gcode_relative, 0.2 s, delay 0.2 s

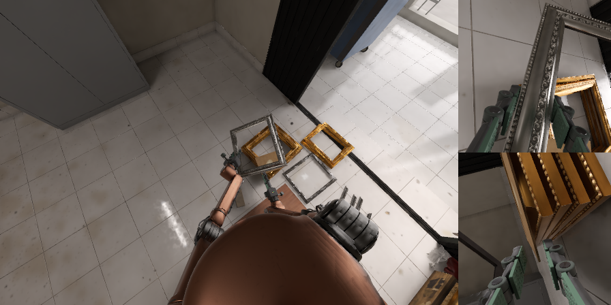R 432 -410 90, 93 -34 -18, -17 6 -98, 28. L 671 -309 217, 44 -62 -65, -37 -79 50, 44. Camera 372 -22 1274, 30 -21 -93, -57 -82 1

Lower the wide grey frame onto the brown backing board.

T1 G91 G1 X-13.7 Y4.7 Z3.5 A0.0 B0.2 C0.7 S68.0
T2 G91 G1 X0.0 Y0.1 Z0.0 A0.0 B0.0 C0.0 S34.5
